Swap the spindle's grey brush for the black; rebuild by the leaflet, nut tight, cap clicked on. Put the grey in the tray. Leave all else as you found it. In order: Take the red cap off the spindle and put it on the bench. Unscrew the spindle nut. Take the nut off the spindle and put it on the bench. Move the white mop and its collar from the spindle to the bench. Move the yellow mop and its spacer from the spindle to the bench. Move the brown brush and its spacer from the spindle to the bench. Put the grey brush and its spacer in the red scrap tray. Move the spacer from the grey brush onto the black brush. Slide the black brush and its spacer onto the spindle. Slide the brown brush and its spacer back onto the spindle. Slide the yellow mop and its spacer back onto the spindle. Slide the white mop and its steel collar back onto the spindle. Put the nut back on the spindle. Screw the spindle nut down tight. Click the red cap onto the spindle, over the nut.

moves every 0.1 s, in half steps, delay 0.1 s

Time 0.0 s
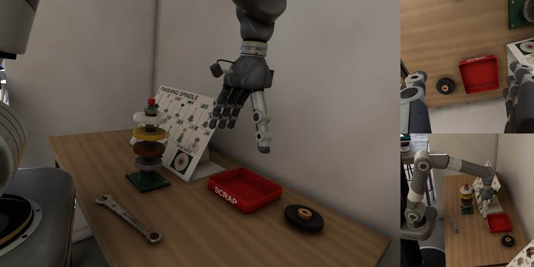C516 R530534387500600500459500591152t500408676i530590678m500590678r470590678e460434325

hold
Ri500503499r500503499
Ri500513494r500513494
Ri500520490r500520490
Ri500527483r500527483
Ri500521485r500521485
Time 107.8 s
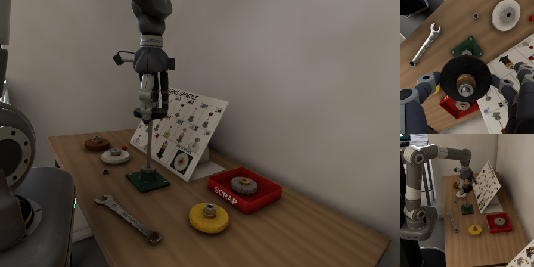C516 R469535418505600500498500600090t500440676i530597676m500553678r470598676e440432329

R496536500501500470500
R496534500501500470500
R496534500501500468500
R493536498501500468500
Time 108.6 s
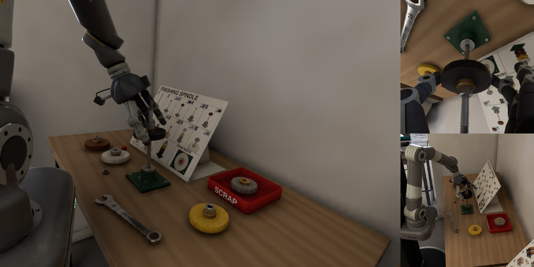C516 R468550418547588501498500600089t500440676i530597676m500553678r470598676e435434335

R497558499
R500566500
R500566500
R499560498
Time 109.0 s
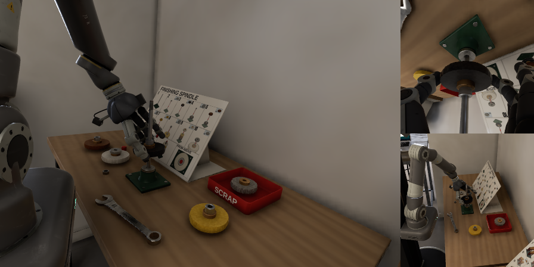C516 R468565418554584501499500600089t500440676i530597676m500553678r470598676e432437345

R499546498
R500530500
hold
R499502498
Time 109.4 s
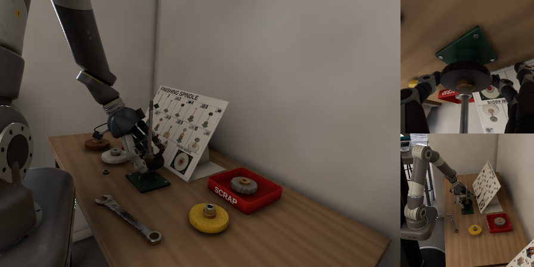C516 R468574418554584501498500600089t500440676i530597676m500553678r470598676e431441353

hold
hold
R500502500499500498500t500510500m500485499
Rt500503500m500495500
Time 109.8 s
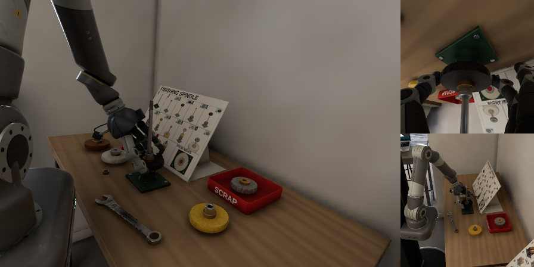C516 R468574418554584501498500600089t500440676i530597676m500553678r470598676e431441353

Rt500499500m500501500
Rt500498500m500502500
Rt500497501m500503500
Rt500496501m500504500
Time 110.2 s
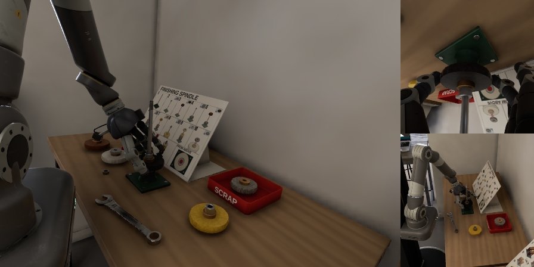C516 R468574418555584501498500600093t500439676i530597676m500555678r470598676e430441353

Rt500488501i500513492m500514500r500513492
R500496500t500489500i500517490r500516490
R500478500t500492499i500516490r500516490
R500458500t500498499i500515489r500515489
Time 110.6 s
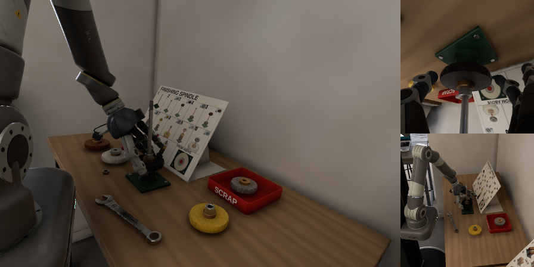C516 R468573418555584501498500600117t500428677i530611668m500568678r470610668e430441353

R495450504501500502500t500501499i500511491r500511491
R487452511i500508493r500508493
R466460534500500506500
R441472558499500513500i500502498
